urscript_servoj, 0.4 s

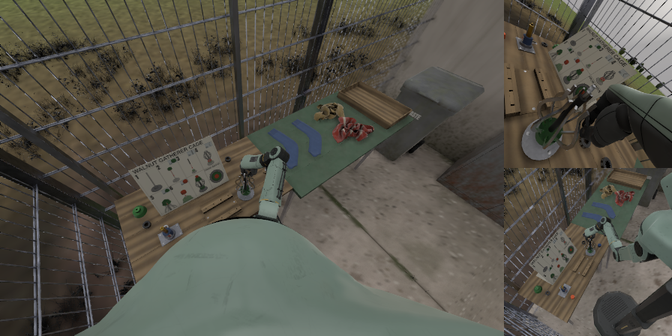R joints 20 22 71 43 -86 -85, 631 -39 127, 9 9 -99, 43 90 12, 0, tips 20 48 148, 22 65 150, 8 54 76, -14 52 67. Torso joints 831. Base. Camera 100 -8 979, 55 -6 -83, -10 -99 0
servoj([0.3453, 0.3789, 1.2409, 0.7574, -1.5085, -1.4894])
rq_move(255)
set_thumb([0.020, 0.048, 0.148])
set_index([0.022, 0.065, 0.150])
set_middle([0.008, 0.054, 0.076])
set_ring([-0.014, 0.052, 0.067])
set_torso([0.831])
set_base([0.000, 0.000, 0.0000])

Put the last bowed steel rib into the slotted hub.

servoj([0.3388, 0.4059, 1.1999, 0.7592, -1.5359, -1.5267])
set_thumb([0.024, 0.062, 0.143])
set_index([0.025, 0.049, 0.144])
set_base([0.000, 0.000, -0.0002])
